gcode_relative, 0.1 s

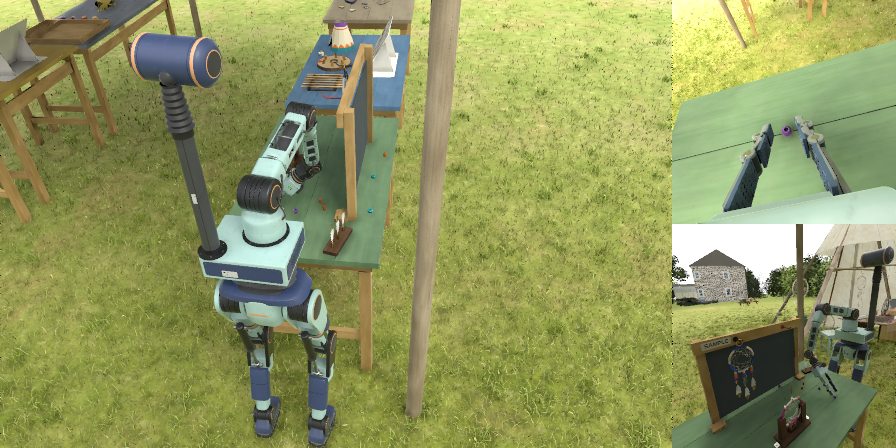R 552 183 55, -3 70 -71, 100 5 0, 40. Base. Camera -1168 -524 1360, 76 19 -62, 20 -98 -5

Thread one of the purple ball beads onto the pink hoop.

G91 G1 X-0.4 Y2.4 Z-6.9 A0.0 B0.0 C0.0 S36.4
